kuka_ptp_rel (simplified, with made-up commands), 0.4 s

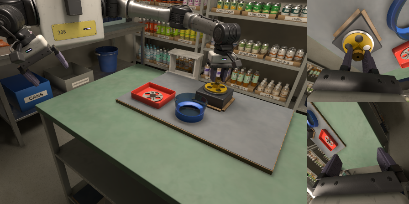R joints 82 69 -76 130 92 -71 79, 421 -235 203, 20 39 -90, -26 -86 -44, 94. L joints 84 33 -83 56 84 -90 164, 682 316 124, 0 0 -100, -62 -78 0, 29. Torso joints 376. Base. Camera 1090 -397 468, -64 57 -51, 66 75 2

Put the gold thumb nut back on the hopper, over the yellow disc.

L: PTP_REL {A1 -0.53, A2 -0.03, A3 0.02, A4 -0.08, A5 -0.22, A6 0.48, A7 -0.05}
L: GRIP(22.7)
